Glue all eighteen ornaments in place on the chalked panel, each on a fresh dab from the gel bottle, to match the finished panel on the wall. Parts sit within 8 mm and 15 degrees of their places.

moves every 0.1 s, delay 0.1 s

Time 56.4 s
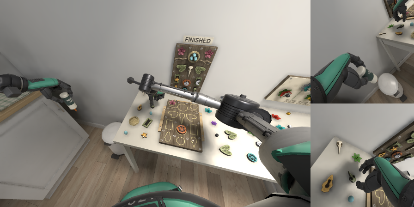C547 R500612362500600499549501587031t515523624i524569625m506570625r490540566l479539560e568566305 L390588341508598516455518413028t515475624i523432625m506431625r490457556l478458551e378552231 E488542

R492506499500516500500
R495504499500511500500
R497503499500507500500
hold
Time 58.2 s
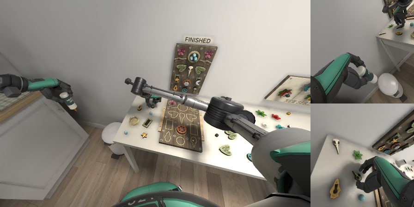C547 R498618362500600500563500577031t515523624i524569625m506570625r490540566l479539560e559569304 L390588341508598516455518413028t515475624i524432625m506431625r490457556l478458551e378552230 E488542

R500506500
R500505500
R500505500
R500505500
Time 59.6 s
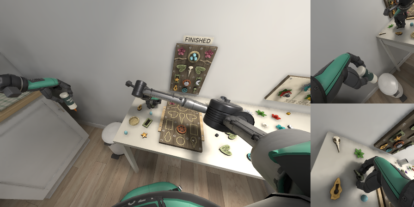C547 R498621362500600500564500577031t515524624i524570625m506570625r490540566l479539560e558570304 L390588341508598516455518413028t515475624i524432625m506431625r490457556l478458551e378552231 E488542

Rt500505500i500495500m500495500
Rt500504500i500495500m500495500
Rt500504500i500495500m500495500
Rt500500499i500499500m500499500
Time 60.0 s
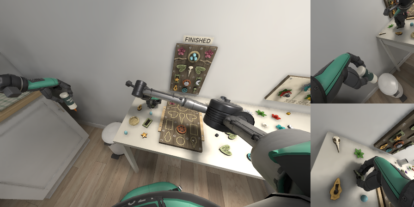C547 R498621362500600500564500577020t515529625i524565626m506563625r490540566l479539560e558570304 L390588341508598516455518413028t515475624i524432625m506431625r490457556l478458551e378552231 E488542

Rt501505499i499498499m500499499r500500499l500500499
Rr500500497l500500498
Rm500498499l501500497
Rt500505499r500500497
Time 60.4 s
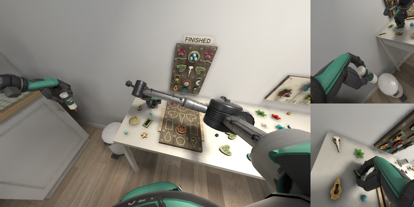C547 R498621362500600500564500577019t515529624i523564625m506563625r490540564l478539558e558570304 L390588341508598516455518413028t515475624i524432625m506431625r490457556l478458551e378552231 E488542

Rl500501498
Rr499501498
Lt502491498
hold
hold
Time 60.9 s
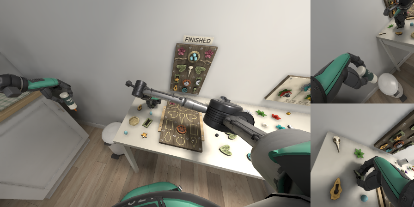C547 R498621362500600500564500577019t515530624i523564625m506563625r490541561l478540556e558570304 L390588341508598516455518413028t515475624i524432625m506432625r490457556l478458551e378552231 E488542

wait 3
R500500500
hold
hold
R500493500
R500485498500498500500
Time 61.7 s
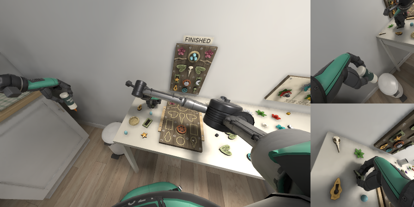C547 R498621362500600500564500577019t515530624i523564625m506563625r490541561l478540556e558570304 L390588341508598516455518413028t516475624i524432625m506432625r490457556l478458551e378552231 E488542

R498482491500493500500 Lt500491498
R497484483500487500500
R497488479500483500500
R499493478500482500500
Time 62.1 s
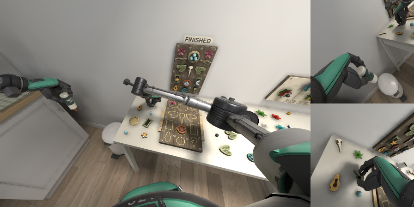C547 R497614358500600500555500583019t515530624i523564625m506563625r490541561l478540556e562569304 L390588341508598516455518413028t516475624i524432625m506432625r490457556l478458551e378552230 E488542

R503496479499481500500
R508498481499481500500e530495495
R512499482500481501500
R515498483500481501500
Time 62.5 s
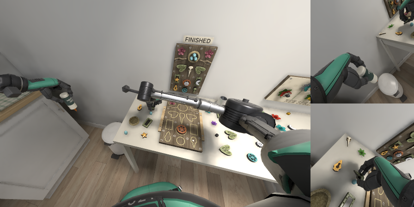C547 R498612349501600500530500596019t515530624i523564625m506563625r490541561l478540556e573568302 L390588341508598516455518413028t516475624i524432625m506432625r490457556l478458551e378552230 E488542

R517499484499481500500
R518499484499481500500
R518498484500482500500
R518498484500482501500
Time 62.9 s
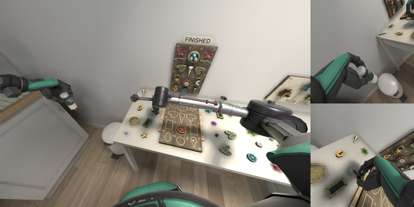C547 R505612342500600500501500600019t515530624i523564625m506563625r490541561l478540556e589565297 L390588341508598516455518413028t516475624i524432625m506432625r490457556l478458551e378552231 E488542

R518499485500481501500
R518499485500481500500
R518499484499482500500
R518499484499482501500
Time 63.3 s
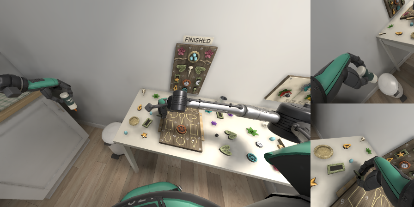C547 R513611336500600500472500596019t515530624i523564625m506563625r490541561l478540556e603560289 L390588341508598516455518413028t516475624i524432625m506432625r490457556l478458551e378552231 E488542

R518498484500481501500
R518498484500481500500
R518499484500481500500
R518499484499481501500 Lt499491498i500504500
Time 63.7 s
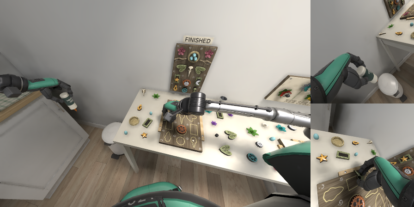C547 R521611329500600500446500584019t515530624i523564625m506563625r490541561l478540556e614552280 L390588341508598516455518413028t516475624i524432625m506432625r490457556l478458551e378552231 E488542

R518499484499482501500
R518499485500482500500
R518499485500481500500
R518499485500481500500
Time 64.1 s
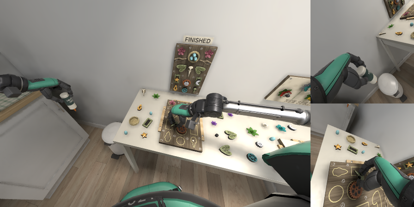C547 R529610322500600500425500566019t515530624i523564625m506563625r490541561l478540556e622543269 L390588341508598516455518413028t514475624i525432626m506431625r490457556l478458551e378552231 E488542

R518499484500481500500
R518498484500481501500
R518498485499481501500
R518499485499481500500
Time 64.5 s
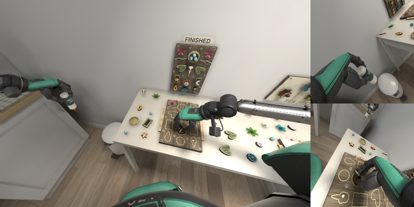C547 R537610315500600501409500542019t515530624i523564625m506563625r490541561l478540556e626536261 L390588341508598516455518413028t514475624i525432626m506431625r490457556l478458551e378552231 E488542

R517500484500480500500
R516501484500480500500 Lt502491498
R515504486500482500500
R514505487500483500500
